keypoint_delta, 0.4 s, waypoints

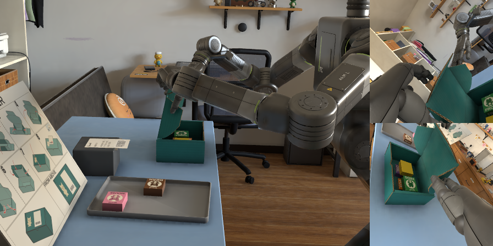R 27 361 1561, -8 99 -12, -59 -14 -80, 29, tips 55 103 75, 25 142 98, 5 154 102, -17 145 97, -40 123 85. L -30 280 1279, -26 72 64, 12 68 -72, 86, tips 14 4 124, 24 -96 125, 6 -96 125, -10 -40 66, -21 -39 60. Base. Camera 1341, 1 27 96, 100 -3 0

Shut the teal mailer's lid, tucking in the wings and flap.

R514502477502499501495500506t500500500i502501499m500499501r499500500l500500500 L504504511501497504499502496t501497501i500500501m500500500r500500500l500500500 B500500500
